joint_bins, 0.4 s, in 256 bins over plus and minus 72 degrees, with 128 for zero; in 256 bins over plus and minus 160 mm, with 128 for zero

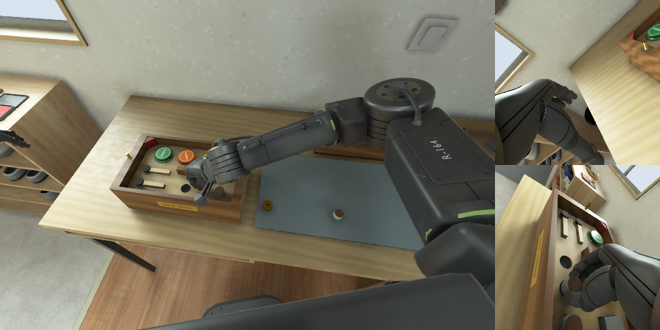R joints 82 21 -107 112 40 -54 68, 432 67 982, -1 2 -100, 73 68 0, 19, tips 12 24 104, 20 55 106, 5 56 105, -9 36 47, -18 35 43. L joints 127 86 -133 93 100 -47 -13, 500 480 1091, 0 0 -100, -97 26 0, 81, tips 13 10 103, 18 -89 104, 3 -90 105, -11 -90 102, -24 -88 86. Torso joints 832. Base. Head -9 54. Camera 126 -8 1492, 57 -9 -81, -15 -99 0

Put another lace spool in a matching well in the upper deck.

126 128 128 127 125 129 129 15 128 128 128 128 128 128 128 128 128 128 128 128 128 128 128 128 128 128 128 128 128 128 255 128 128 128 128 128 128 128 128 128 128 128 128 128 128 128 128 128 128 128 128 128
